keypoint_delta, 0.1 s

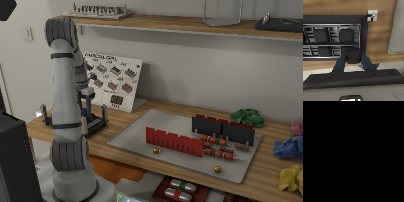R -342 658 1349, 1 100 -1, 89 -1 -46, 41. Base. Camera 1638, -1 42 91, 100 3 0

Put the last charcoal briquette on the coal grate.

R449500530509500500487501506 B500500500
